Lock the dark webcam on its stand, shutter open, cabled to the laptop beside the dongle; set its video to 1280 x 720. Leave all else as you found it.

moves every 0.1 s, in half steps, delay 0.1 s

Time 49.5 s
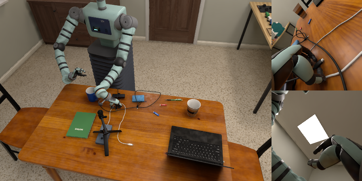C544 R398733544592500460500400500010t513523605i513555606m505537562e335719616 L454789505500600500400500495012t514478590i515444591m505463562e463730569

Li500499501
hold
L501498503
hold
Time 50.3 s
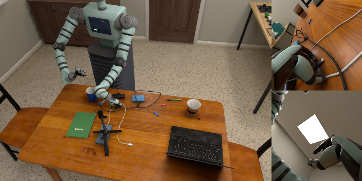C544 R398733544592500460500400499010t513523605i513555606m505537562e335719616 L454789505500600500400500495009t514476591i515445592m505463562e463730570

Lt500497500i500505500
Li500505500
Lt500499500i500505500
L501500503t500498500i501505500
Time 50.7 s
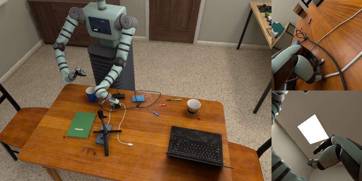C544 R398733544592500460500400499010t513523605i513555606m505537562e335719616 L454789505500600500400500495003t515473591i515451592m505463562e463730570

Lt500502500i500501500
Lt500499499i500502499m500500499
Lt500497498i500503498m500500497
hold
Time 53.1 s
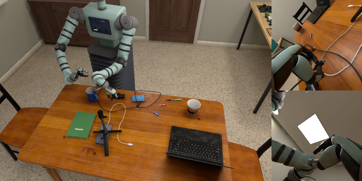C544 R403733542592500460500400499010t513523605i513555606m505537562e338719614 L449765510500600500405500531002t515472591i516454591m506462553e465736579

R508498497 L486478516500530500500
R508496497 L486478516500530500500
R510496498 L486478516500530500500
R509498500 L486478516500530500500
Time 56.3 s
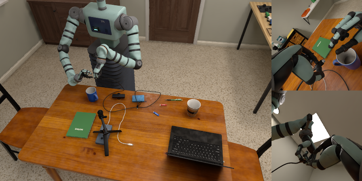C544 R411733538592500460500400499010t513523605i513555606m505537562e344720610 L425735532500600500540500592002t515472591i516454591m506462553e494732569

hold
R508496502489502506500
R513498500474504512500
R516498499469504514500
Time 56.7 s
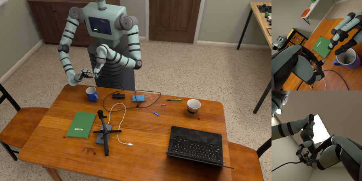C544 R412734538591500459504400509010t513523605i513555606m505537562e346720609 L425735532500600500540500592002t515472591i516454591m506462553e494732569

R517496497471504515500
R517496497471504515500
R516498499471504515500
R520496496474504512500
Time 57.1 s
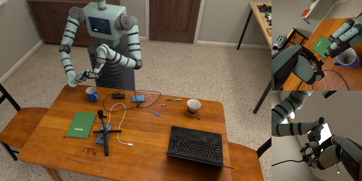C544 R416734537590501456516406530010t513523605i513555606m505537562e350718605 L425735532500600500540500592002t515472591i516454591m506462553e494732569

R523496493478502509500
R526496492486502507500
R524498491
R515498496
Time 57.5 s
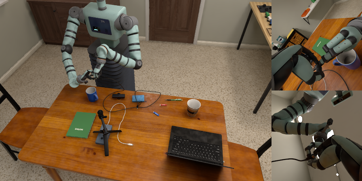C544 R421734535589500455521411540010t513523605i513555606m505537562e356717602 L425735532500600500540500592002t515472591i516454591m506462553e494732569

R506496501
hold
hold
hold
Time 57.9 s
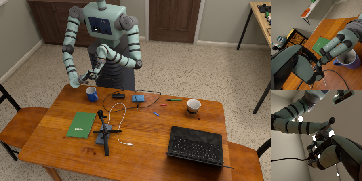C544 R422734534589500455521411540010t513523605i513555606m505537562e356717601 L425735532500600500540500592002t515472591i516454591m506462553e494732569

Rt500506500i500495500
hold
Rt500506500i500494500
Rt500506500i501493500
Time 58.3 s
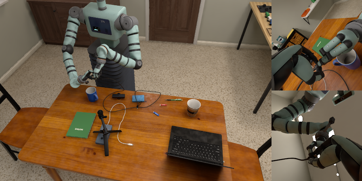C544 R422734534589500455521411540002t513529605i513551606m505537562e356717601 L425735532500600500540500592002t515472591i516454591m506462553e494732569

Rt500505500i501493500
Rt500506500i501492499
hold
Rt500506498i501490497 Lt501495497i500502499
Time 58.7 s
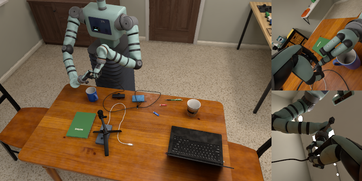C544 R422734534589500455521411540000t513532606i513548607m505537562e356717601 L425735532500600500540500592002t514472591i516454591m506462553e494732569

Rt501511495i503486495m500500497 Li500503499
Rt501514494i503482493
hold
Rt501514495i501482493m500500497 L499496502t502493497
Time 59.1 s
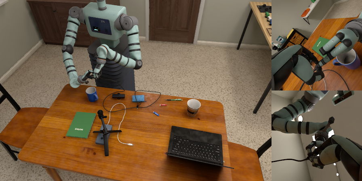C544 R421733534589500454521411540000t513534604i519546607m505537560e356717601 L426735532500600500540500592001t513473591i516455591m506462553e495732569

Lt502494498i501504499
Rt505513495m500500497 Li501504498
Lt501497499i501506497
Rt508515494i503485494m500500498 Li501505497
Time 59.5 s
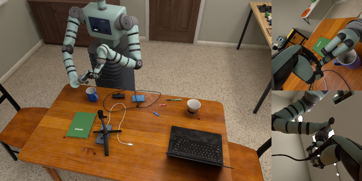C544 R422734534589501455521411540000t509532604i514545606m505537556e356717602 L426735532500600500540500592000t514470590i516454592m506462553e495732569

Lt500499500i500502499
Ri503486494m500500498 Lt500501500i500499500
hold
Lt501502500i500497500
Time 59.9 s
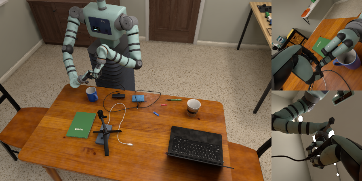C544 R422734534589500455521411540000t511534604i521543606m505537554e356717601 L425735532500600500540500592001t513471590i516454592m506462553e494732569

Rt506515495i497485494m500501498 Lt501502499i500497500
Rt507514495i496485493 Lt501505501i500495500
Lt501509500i499491500m500501504
Rt510516494i501486494 Lt502510501m500500505
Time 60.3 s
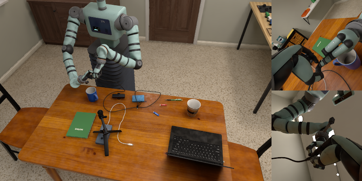C544 R422734534589501455521411540000t511532605i514545606m505538553e356717602 L425735532500600500540500592008t513476591i516448592m506463554e494732569

Lt501505500i499495500m500500505
L501496503t500499500m500500505
Rt504516494i503486495 L501480503m500501504
L499460502
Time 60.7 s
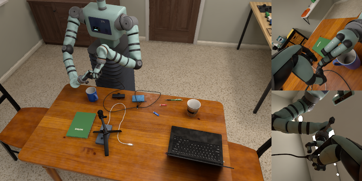C544 R422734534589501455521411540000t518533605i516547607m505538552e356717601 L426732532500600500540500592013t514479590i515443592m506463561e494732568

Rt500515494i502484494 L497456501t500499500m500500502
Ri500482492 L499462502500500500500
L498476504
L501488503
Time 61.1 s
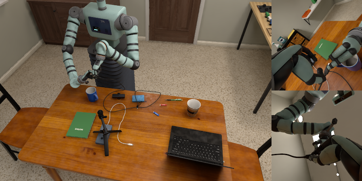C544 R422734534589500455521411540000t515533605i513546606m505538552e356717601 L425726532500600500540500592013t514478590i515443592m506463562e489731566

Ri503485494
hold
hold
hold
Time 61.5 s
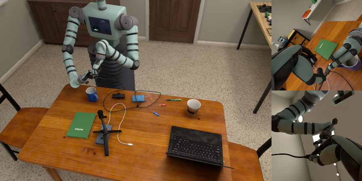C544 R422734534589501454521411540000t516533605i516546606m505538552e356717601 L425726532500600500540500592013t514478590i515443592m506463563e489731566

Ri501483493 L498498504
hold
L498496504
Ri503484494
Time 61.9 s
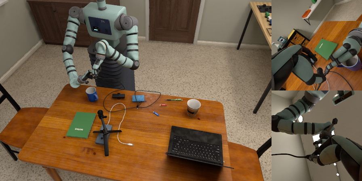C544 R422734534589501454521411540000t515533605i513546606m505538552e356717601 L425726532500600500540500592013t514478590i515443592m506463563e489731566

hold
hold
Li499500501
Lt501504506i499494507m499500507
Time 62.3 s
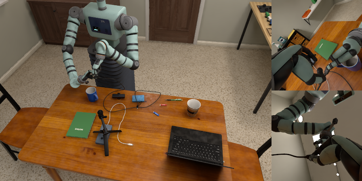C544 R422734534589501454521411540000t515533604i514546606m505538552e356717601 L425726532500600500540500592013t514478591i514443593m505463563e488731566

Lt500514512i500483513m499494523
Lt500524513i501473511m498472538
Lt499526507i503476504m499452533
Rt501514495 Lt498519501i503489500m500453518
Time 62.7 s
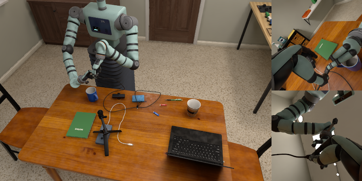C544 R422734534589501454521411540000t515533604i514546606m505538552e356717601 L425726532500600500540500592061t514501605i515415605m504439601e488731566

Li503496499m499475504
Lm500489500
hold
Lm500497500
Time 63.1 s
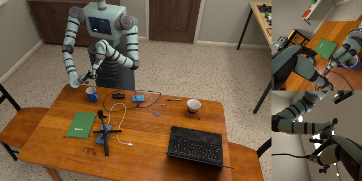C544 R422734534589501454521411540000t515533605i514546606m505538552e356717601 L425726532500600500540500592081t512510603i518411604m504412605e488731566

hold
Lt500492501i500504501m500505500
R498496504504498497500t500514494 Lt500489501i500510501m500510500
R498496504508498497500 Lt500487501i500512501m500512500
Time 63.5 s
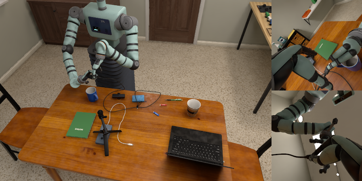C544 R422734534589500455520410539000t515533605i514546606m505538552e357717601 L425726532500600500540500592075t513504604i518416606m504416605e488731566

R499496502511500496500 L498494504t500488500i500511500m500512500
R499496502511498494500 Lt500489500i500511500m500512500
R499496502512498493500 Lt500488500i500511500m500512500
R499496502512498493500 Lt500488500i500511500m500512500
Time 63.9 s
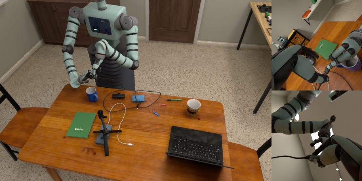C544 R421734534590501456515406530000t514533604i514546606m505538552e357718602 L425726532500600500540500592042t513488605i518433606m504433605e488731566

R499496502514498493500 L498494504t500489500i500511500m500512500
R499498502514498493500 Lt500500499i500502500m500501500
R498496504515498492500 Lt501496499i500505499m500502499
R498496504515498492500 Lt500498500i500505500m500504500
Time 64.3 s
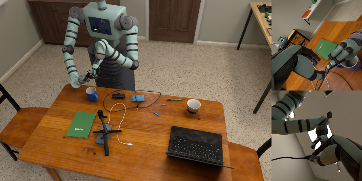C544 R421734534591501458510403521000t514533604i514546606m505538552e356719603 L425726532500600500540500592031t513482604i518439606m504438605e488731566

R499496502514498493500 Li500505500m500505500
R499496502514498493500 L498494504t500497500
R499496502514500493500 Lt500497499i500503499
R499496502511500494500 Lt500499500i500500499
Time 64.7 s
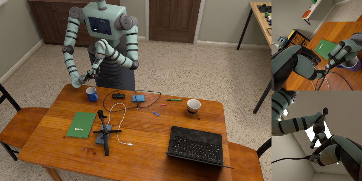C544 R421734534591501459505400509000t514533604i514546606m505538552e355720605 L424725532500600500540500592021t513478604i518445605m504443605e487731566

R498496504509498495500 Lt500499500i500501500m500501500
R500496504509498495500 Lt500496499i500503499m500502499
R501496503509500495500 L498494504t500493498i500505499m500503499
R499496502506500496500 Lt500501500i500498500m500499500
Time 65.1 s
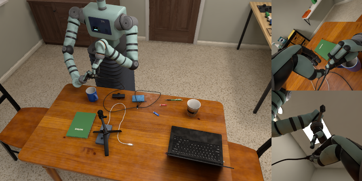C544 R421733534592500460501400502000t513533604i514546606m505538552e355721606 L424725532500600500540500592014t513474603i518448604m504446604e487731566

R499498502505498498500 Lt500503501i500496501m500499501
R499498502505498498500
hold
hold
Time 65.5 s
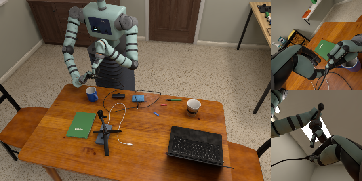C544 R421734534592501461500400499000t513533604i514546606m505538552e355721606 L424725532500600500540500592021t513477604i518444605m504444605e487731566

hold
hold
hold
R498496504
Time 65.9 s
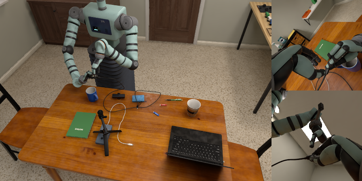C544 R421734534592501461500400499000t513533604i514546606m505538552e355721606 L424725532500600500540500592021t513478604i518444605m504444605e487731566

hold
hold
L503502504506486507500
L505508503511474514500
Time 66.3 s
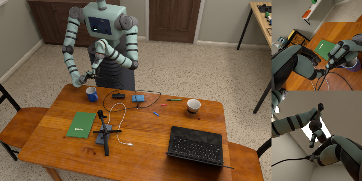C544 R421734534592501461500400499000t513533604i514546606m505538552e354721606 L424725532498600502536499593021t513478604i518444605m504444605e486731567

L505510503513470515500
L505510503513470515500
L505512503512470512500
L505514504510472511500
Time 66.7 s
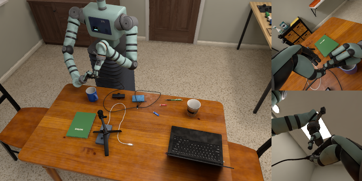C544 R421734534592501461500400499000t513533604i514546606m505538552e354721606 L425728533485598510514492599021t513478604i518444605m504444605e484735572

L500518504507484508500
L496520505
L498512504
hold
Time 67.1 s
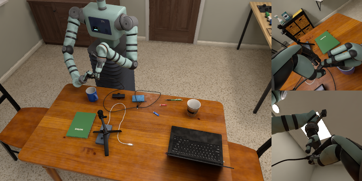C544 R421734534592501461500400499000t513533604i514546606m505538552e354721606 L425733533481597512507489599021t513478604i518444605m504444605e486736574

hold
hold
L498498504
Lt500498500i500502500m500503500
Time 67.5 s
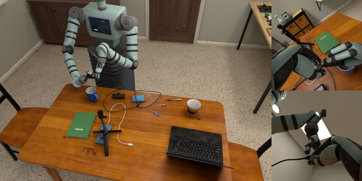C544 R421734534592501461500400499000t513533604i514546606m505538552e354721606 L425733533481597512507489599021t513478604i518444605m504444605e486736574

Lt500495500i500504500m500505500
Li500504500m500506500
Lt500496500i500504500m500506500
Lt500496500i500505500m500506499
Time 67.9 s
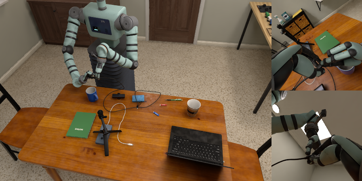C544 R421734534592501461500400499000t513533604i514546606m505538552e354721606 L425733533481597512507489599012t513473604i518448605m504450606e486736574

Lm500501499
Rt501514495i503483493 Lt500501500i500505500
Lt500494498i500504499m500504499
Lt501487496i499508497m500507498
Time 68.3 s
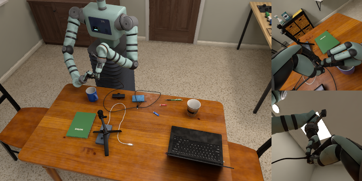C544 R421734534592501461500400499000t513533604i514546606m505538552e354721606 L425733533481597512507489599009t513473604i518451606m504451605e486736574

Lt502481493i499511495m500508497
hold
Lt502482493i499512495m500508497
Lt501482493
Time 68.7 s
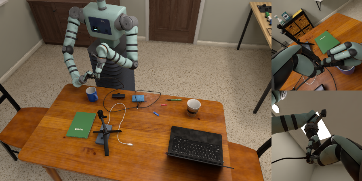C544 R421734534592501461500400499000t513533604i514546606m505538552e354721606 L425733533481597512507489599007t513471604i517451605m503452606e486736574

hold
hold
hold
Rt501511496i502486495
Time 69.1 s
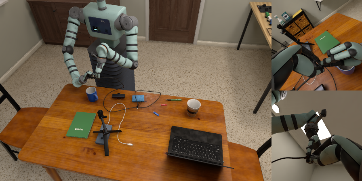C544 R421734534592501461500400499000t513533604i514546606m505538552e354721606 L425733533481597512508489599007t513471604i517451605m503452606e486736574

Rt500504499i501495499
Rt500499500i500501500
hold
Rt500498500i500501500
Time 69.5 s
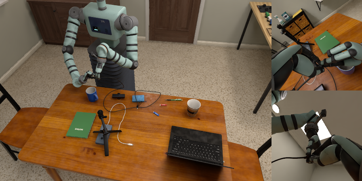C544 R421734534592501461500400499000t513531605i513547606m505538552e354721606 L425733533481597512507489599007t513471604i516451605m503452606e486736574

Rt500498500i500503500
Rt500495500i499509500m500500501
Rt500490500i499515499m500499505
Rt500493499i499515497m500498506 L499496502
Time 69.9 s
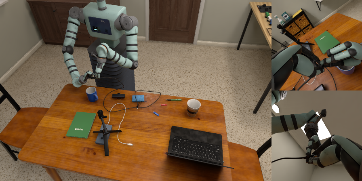C544 R421734534592501461500400499006t513526605i513553608m505538554e354721606 L425733533481597512507489599007t513471604i516451605m503452606e486736574

Rt499497500i499506498m500500504
Ri500499499m500501503
Ri500496500m500500502 Lt500482493m501508496
R496496505i500496500m500500502
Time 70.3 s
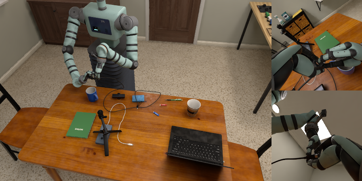C544 R421734534592501461500400499012t513523605i513558605m505537559e354721606 L425733533481597512507489599007t513471604i516451605m503452606e486736574

R474496514m500500502
R449494525500502500500i500499500m500500502
R434486528508510506500m500500502
R428476526519518511500t500499500
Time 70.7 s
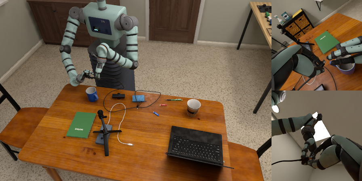C544 R411733537590504457502400496011t512523605i513556605m505537561e342721613 L425733533481597512508489599007t513471604i516451605m503452606e486736574

R430470527523522513500m500500501e398478567
R434470527524524514500i500501500 L501494503499500502500
R438470524524522516500 L499482497499502506500
R440470520522522515500t500499500 L495466491501504512500
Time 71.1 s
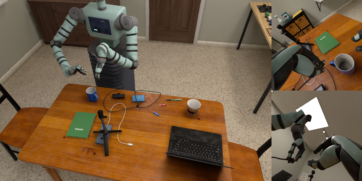C544 R394727543578525443512404474012t512522605i513557605m505537562e322716628 L424731533478597512509490599007t513471604i516451605m503452606e486736574

R438470519524522514500 L491450487501506516500
R437470521524524514500 L488442483502506519500
R439470522522524515500 L488440483501508521500
R440470520524522516500t500499500i500501500 L490440484501508521500
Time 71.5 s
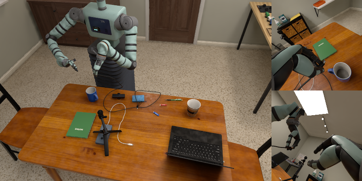C544 R381722546566542437515411457013t512521605i513557605m505537562e312710643 L421720529467593515515490598007t513471604i516451605m503452606e483733568

R441470518524522516500 L491438482501508521500
R442472519524524516500i500501500 L491438481501508521500t499482494
R441472518524524516500 L491440482501506521500
R441472518524524516500t501499500i500501500 L491440482503506521500e479480479
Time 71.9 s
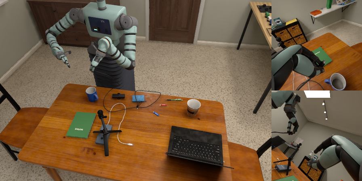C544 R365716551546563438516425436014t512521605i513558605m505537562e309709657 L418705525452586519523491597007t511471605i516452605m503452606e481727562

R439472518524524516500 L489440481503508521500
R439472518524524516500t500499500i500501500 L488440483501508521500
R439472518524524516500 L491440482501508521500t502481493i501510496
R440470516524524516500t500499500i500501500 L491442482501508522500e475480484
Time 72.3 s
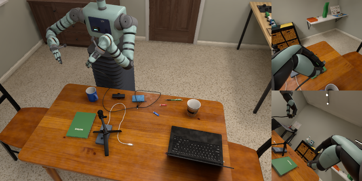C544 R353712554530577443512438423015t513520605i513559605m505537562e308706663 L415694521442578524529493595007t511471605i517452605m503452606e477722556

R440470516525526516500 L491442482501506522500e469480486
R441472517525524516500 L488442483501506521500e472476485
R441472517524524516500 L488442483501508521500e475474484
R441472517524524516500t500499500i500501500 L490442484501508521500e474476485
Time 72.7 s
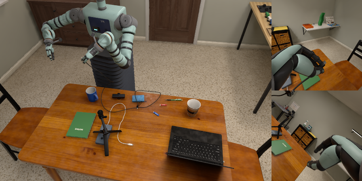C544 R338706558511589455502454411016t513519605i513560605m505537562e302693664 L412681517432568529536497593007t511471605i519452605m503452606e471717553

R448474516522520515500 L493450486500506518500e476478489
R459478512517516510500 L494458489502504514500e479482492
R477486507510510507500 L498474495500502509500e486490496
hold
